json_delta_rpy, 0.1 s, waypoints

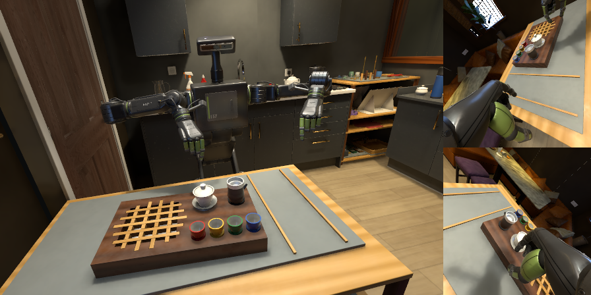R 433 -167 194, 0 1 -100, 94 35 0, 18, tips 15 24 124, 15 70 126, 6 43 74, -10 40 66, -22 40 59. L 442 268 224, 0 0 -100, -73 69 0, 55, tips 15 1 124, 15 -94 126, 6 -43 74, -10 -41 66, -21 -39 59. Base. Camera 1191 -202 536, -91 15 -39, 20 98 -7

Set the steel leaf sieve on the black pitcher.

{"right": {"position": {"x": 0.2, "y": -0.1, "z": -0.1}, "rotation": {"roll": 0.0, "pitch": 0.1, "yaw": -0.2}, "thumb": {"thumb_x": 0.1, "thumb_y": -0.6, "thumb_z": 0.0}, "index": {"index_x": -0.1, "index_y": -0.4, "index_z": 0.0}, "middle": {"middle_x": -0.1, "middle_y": 0.2, "middle_z": -0.6}, "ring": {"ring_x": -0.1, "ring_y": -0.8, "ring_z": -0.6}, "little": {"little_x": 0.6, "little_y": 0.1, "little_z": -0.5}}, "left": {"position": {"x": -9.5, "y": 26.0, "z": 0.1}, "rotation": {"roll": -0.1, "pitch": 0.0, "yaw": 1.3}, "grip": 0.58, "thumb": {"thumb_x": 0.1, "thumb_y": 0.9, "thumb_z": 0.0}, "index": {"index_x": 0.1, "index_y": -0.9, "index_z": -0.1}, "middle": {"middle_x": 0.0, "middle_y": -0.4, "middle_z": -0.5}, "ring": {"ring_x": 0.0, "ring_y": 0.0, "ring_z": -0.5}, "little": {"little_x": 0.3, "little_y": 0.1, "little_z": 0.1}}, "base": {"forward": -0.1, "left": -0.2, "turn_left": 0.0}}
